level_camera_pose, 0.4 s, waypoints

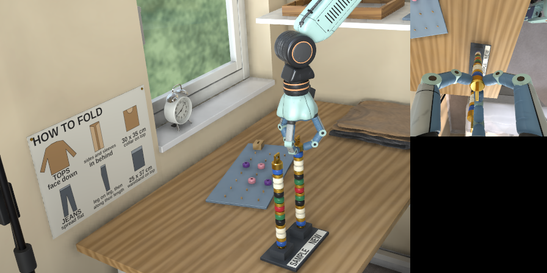R 170 567 1167, 0 100 0, 50 0 -87, 20, tips 0 -21 132, 14 8 132, -15 9 132. Base. Camera 817, -4 40 92, 99 10 0
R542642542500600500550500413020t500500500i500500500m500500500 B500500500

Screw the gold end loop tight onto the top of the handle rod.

R542642542500600500466500406006t500504498i493496496m506496496
